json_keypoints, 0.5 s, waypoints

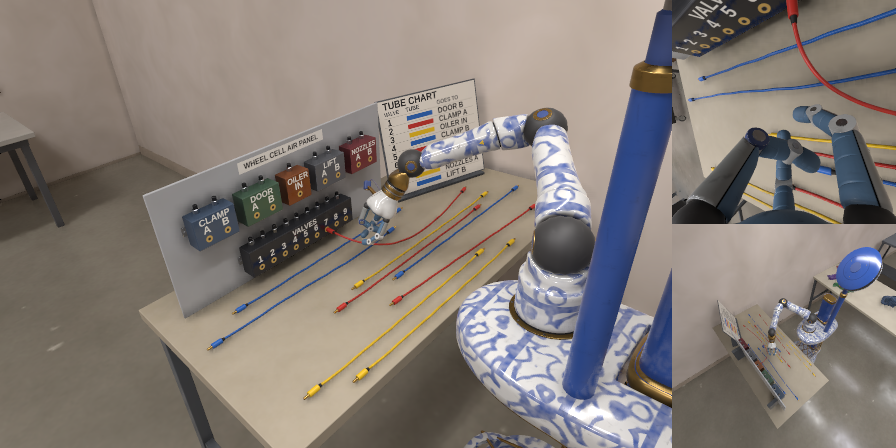R 592 6 103, 37 43 -82, -55 -61 -57, 31, tips 0 28 103, 18 10 146, -18 10 147. Base. Camera -201 795 814, 65 -57 -51, -69 -71 -9
{"arm": {"points": [547.7, -45.6, 201.6, 606.5, 21.7, 117.5, 578.5, -9.3, 88.5], "thumb": [0.0, 28.5, 102.6], "index": [18.1, 10.0, 146.3], "middle": [-18.4, 10.2, 146.6]}, "base": [0.0, 0.0, 0.000]}

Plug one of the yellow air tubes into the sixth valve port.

{"arm": {"points": [535.7, -68.3, 173.5, 550.0, 28.0, 98.9, 543.9, -10.0, 65.9], "thumb": [0.0, 28.3, 102.1], "index": [18.7, 9.5, 146.5], "middle": [-18.8, 9.9, 146.6]}, "base": [0.1, 0.0, 0.000]}
